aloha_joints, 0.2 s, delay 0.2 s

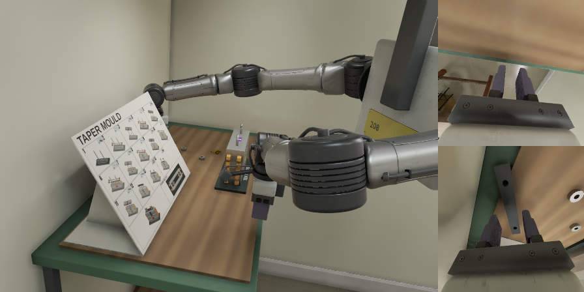R joints 74 46 -85 46 86 -78 -106, 631 -513 61, 0 0 -100, -96 -27 0, 42. L joints 86 10 -109 111 77 -73 82, 374 -39 68, 2 -1 -100, -36 -93 0, 23. Torso joints 322. Base. Camera 658 657 542, -21 -90 -38, -98 19 8
[1.494, 0.177, -1.902, 1.935, 1.352, -1.274, 1.433, 0.24, 1.294, 0.798, -1.481, 0.798, 1.509, -1.362, -1.850, 0.44, 0.322, 0.000, 0.000, 0.000]

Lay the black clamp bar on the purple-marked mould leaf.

[1.494, 0.178, -1.903, 1.937, 1.352, -1.274, 1.434, 0.24, 1.267, 0.782, -1.475, 0.767, 1.507, -1.336, -1.865, 0.44, 0.321, 0.000, 0.000, 0.000]
